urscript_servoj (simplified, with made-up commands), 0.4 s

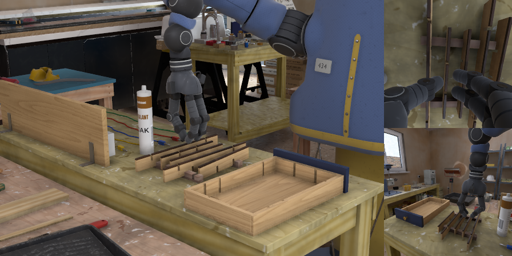R joints 129 37 -124 122 -61 23 82, 644 -152 82, -1 10 -100, 0 100 10, 13, tips 0 -19 177, 15 17 178, -15 17 178. Torso joints 451. Camera 1707 989 550, -66 -70 -28, -72 69 -2
servoj([2.2576, 0.6436, -2.1576, 2.1266, -1.0723, 0.4039, 1.4373])
rq_move(233)
set_thumb([0.000, -0.019, 0.177])
set_index([0.015, 0.017, 0.178])
set_middle([-0.015, 0.017, 0.178])
set_torso([0.451])

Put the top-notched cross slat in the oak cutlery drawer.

servoj([2.2090, 0.6468, -2.1647, 2.1305, -1.0539, 0.3441, 1.4441])
rq_move(241)
set_thumb([0.000, -0.014, 0.177])
set_index([0.015, 0.013, 0.178])
set_middle([-0.015, 0.013, 0.178])
